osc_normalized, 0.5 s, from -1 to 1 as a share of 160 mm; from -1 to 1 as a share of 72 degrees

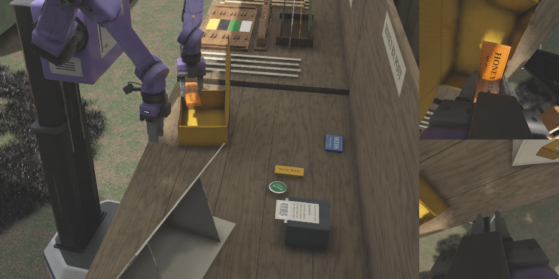R 343 -232 162, 0 0 -100, -9 -100 0, 27. L 353 115 123, 0 0 -100, -93 -37 0, 49. Base. Camera 803 -1419 1011, -20 80 -56, 97 24 0

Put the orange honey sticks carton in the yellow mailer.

[0.000, 0.000, 0.000, 0.000, 0.000, 0.000, 0.43, 0.032, -0.014, -0.489, -0.003, -0.002, -0.047, 0.03, 0.000, 0.000, 0.000]
